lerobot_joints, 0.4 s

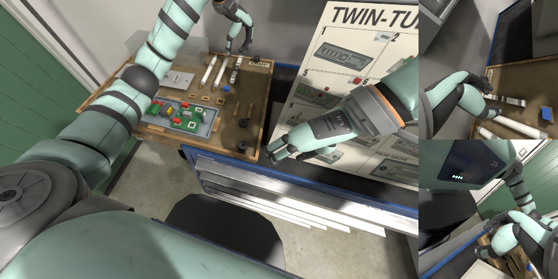R joints 92 72 -56 137 144 -72 -5, 283 -78 1060, 1 0 -100, -34 94 -1, 37, tips 13 15 104, 20 64 106, 5 64 105. L joints 80 30 -21 82 103 -129 50, 588 92 1077, -8 10 -99, -74 66 13, 36, tips 13 -15 104, 20 -63 106, 6 -64 105. Torso joints 216. Base. Head 18 52. Camera 144 23 1321, 45 19 -87, 31 -95 -5
{"right_j1.pos": 92.5, "right_j2.pos": 71.6, "right_j3.pos": -56.4, "right_j4.pos": 137.0, "right_j5.pos": 143.9, "right_j6.pos": -71.6, "right_j7.pos": -5.3, "right_grip.pos": 46, "right_thumb_x.pos": 13.0, "right_thumb_y.pos": 14.6, "right_thumb_z.pos": 104.3, "right_index_x.pos": 19.8, "right_index_y.pos": 64.1, "right_index_z.pos": 105.6, "right_middle_x.pos": 5.2, "right_middle_y.pos": 64.3, "right_middle_z.pos": 105.3, "left_j1.pos": 79.5, "left_j2.pos": 29.8, "left_j3.pos": -20.7, "left_j4.pos": 82.1, "left_j5.pos": 103.2, "left_j6.pos": -128.8, "left_j7.pos": 50.4, "left_grip.pos": 44, "left_thumb_x.pos": 12.8, "left_thumb_y.pos": -15.0, "left_thumb_z.pos": 104.3, "left_index_x.pos": 19.5, "left_index_y.pos": -63.4, "left_index_z.pos": 105.6, "left_middle_x.pos": 5.8, "left_middle_y.pos": -63.6, "left_middle_z.pos": 105.1, "t1.pos": 216.0, "forward.pos": 0.0, "left.pos": 0.0, "turn_left.pos": 0.0, "pan.pos": 18.1, "tilt.pos": 52.0}

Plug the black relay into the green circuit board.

{"right_j1.pos": 92.5, "right_j2.pos": 71.6, "right_j3.pos": -56.3, "right_j4.pos": 137.0, "right_j5.pos": 144.0, "right_j6.pos": -71.5, "right_j7.pos": -5.2, "right_grip.pos": 46, "right_thumb_x.pos": 12.9, "right_thumb_y.pos": 14.8, "right_thumb_z.pos": 104.7, "right_index_x.pos": 19.8, "right_index_y.pos": 64.3, "right_index_z.pos": 105.6, "right_middle_x.pos": 5.2, "right_middle_y.pos": 64.5, "right_middle_z.pos": 105.4, "left_j1.pos": 84.0, "left_j2.pos": 17.3, "left_j3.pos": -10.4, "left_j4.pos": 52.7, "left_j5.pos": 88.1, "left_j6.pos": -105.2, "left_j7.pos": -3.8, "left_grip.pos": 45, "left_thumb_x.pos": 12.6, "left_thumb_y.pos": -15.0, "left_thumb_z.pos": 104.3, "left_index_x.pos": 19.5, "left_index_y.pos": -63.2, "left_index_z.pos": 104.8, "left_middle_x.pos": 5.8, "left_middle_y.pos": -63.6, "left_middle_z.pos": 105.1, "t1.pos": 215.3, "forward.pos": 0.1, "left.pos": -0.1, "turn_left.pos": 0.0, "pan.pos": 18.0, "tilt.pos": 52.0}
